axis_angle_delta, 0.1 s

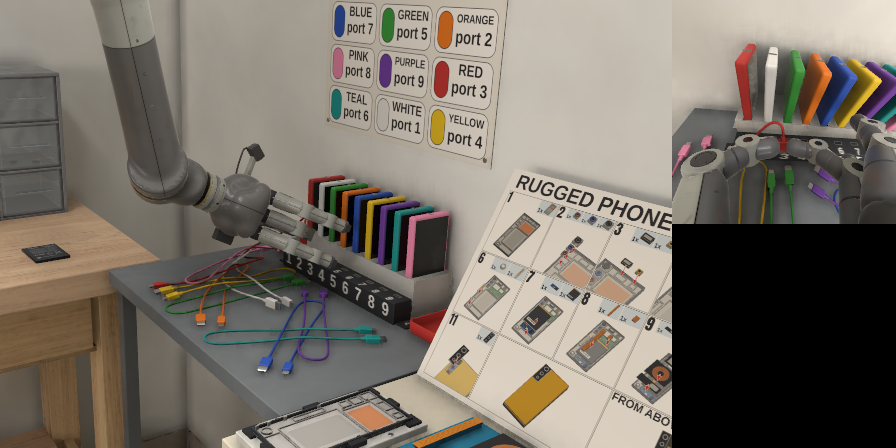R 736 -81 86, 80 -38 -45, -38 -92 10, 7, tips 0 -17 158, 30 94 176, 0 13 160, -30 95 176. Base. Camera -263 -810 473, 80 53 -29, 56 -83 4

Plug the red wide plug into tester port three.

position: 1.0 -0.9 -0.3; rotation: -0.77 -0.61 0.17 3.2; gripper: 0.0; thumb: 0.0 1.2 -0.7; index: 0.0 0.0 0.0; middle: 0.0 -1.7 -1.1; ring: 0.0 0.0 0.0
base: 0.0 0.0 0.0
